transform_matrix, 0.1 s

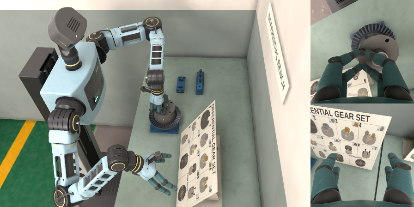R 469 -340 260, 69 19 -70, 27 -96 0, 112, tips 18 -66 131, 19 65 131, -19 65 132, -19 -66 131. L 378 52 144, 0 0 -100, 37 93 0, 7, tips 19 11 130, 19 -12 131, -19 -5 128, -19 6 128. Base. Camera 576 -836 1223, -16 64 -75, 99 14 -8
right matrix: 0.677 0.265 0.686 0.469 0.186 -0.964 0.189 -0.340 0.712 0.000 -0.702 0.260; gripper: 0.112; thumb: 0.018 -0.066 0.131; index: 0.019 0.065 0.131; middle: -0.019 0.065 0.132; ring: -0.019 -0.066 0.131
left matrix: -0.929 0.370 0.000 0.378 0.370 0.929 0.004 0.052 0.002 0.003 -1.000 0.144; gripper: 0.007; thumb: 0.019 0.011 0.130; index: 0.019 -0.012 0.131; middle: -0.019 -0.005 0.128; ring: -0.019 0.006 0.128
base: 0.000 0.000 0.000

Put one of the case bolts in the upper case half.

right matrix: 0.677 0.265 0.687 0.469 0.187 -0.964 0.188 -0.340 0.712 0.001 -0.702 0.260; gripper: 0.111
left matrix: -0.828 0.561 -0.002 0.376 0.561 0.828 -0.005 0.048 -0.001 -0.005 -1.000 0.137; gripper: 0.000; thumb: 0.019 -0.003 0.124; index: 0.019 0.012 0.118; middle: -0.019 0.010 0.119; ring: -0.019 -0.010 0.119
